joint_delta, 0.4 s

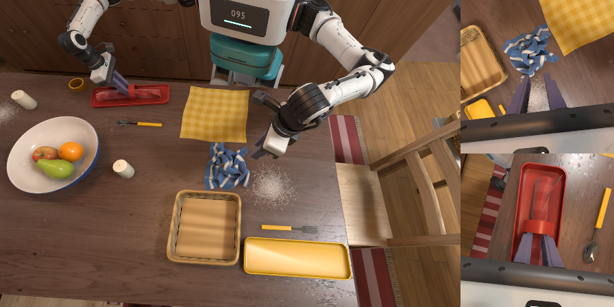R joints 68 78 -68 96 105 -93 -96, 389 -389 31, -14 31 -94, 91 41 0, 18. L joints 99 39 -79 74 105 -99 -53, 540 204 181, -1 -26 -97, -100 4 0, 30. Torso joints 232. Base. Camera 837 214 754, -41 -13 -90, -34 94 2

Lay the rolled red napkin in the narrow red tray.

R501500502497501496498524 B500500500
